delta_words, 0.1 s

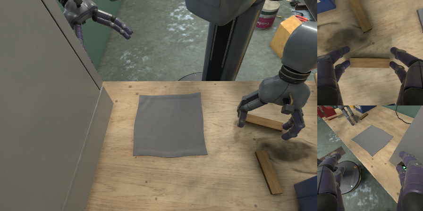R -221 396 507, 55 65 -52, -72 6 -69, 151, tips 22 -87 176, 22 87 176, -22 87 176, -22 -87 176. L 272 546 252, -10 96 -26, -93 0 37, 107, tips 22 63 176, 22 -63 176, -22 -68 175, -22 67 175. Camera 582, -10 84 53, 99 11 0

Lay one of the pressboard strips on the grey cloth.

R away 1 L right 1 up 26 away 3 open 1t500500500i500500500m500511501r500489501
